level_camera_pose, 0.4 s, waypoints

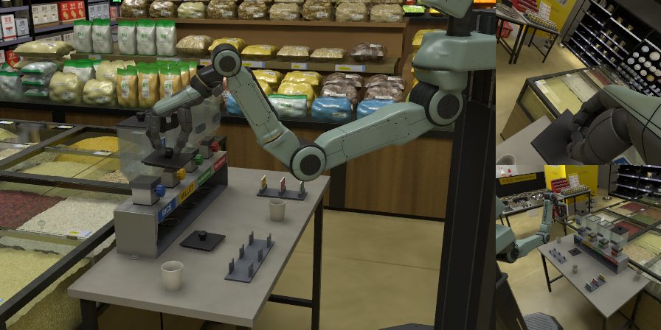R -201 439 1450, -11 99 -1, -99 -11 -1, 15, tips 19 37 149, 31 71 150, 8 72 150, -13 51 67. Base. Camera 1512, 0 32 95, 100 1 0
R450610612489599499401489499015t500500500i500500500m500500500r500500500 B500500500

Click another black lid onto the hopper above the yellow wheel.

R441584637488599499401488495000t504531488i497484494m499485493
